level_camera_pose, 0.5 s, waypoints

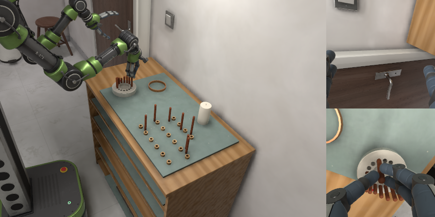R -112 829 1303, -6 100 -4, -44 -7 -90, 3, tips 0 -11 145, 12 7 146, -12 11 147. L -255 664 1554, 77 38 52, -31 93 -22, 126, tips 0 75 145, 12 -74 147, -12 -74 147. Base. Camera 1825, 4 63 78, 100 -6 0
R472707576494600496456493410003t500500500i500500500m500500500 L436666639577538552469593478126t500500500i500500500m500500500 B500500500

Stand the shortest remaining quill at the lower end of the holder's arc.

R470709585494600496463494407000t500503499m500496498
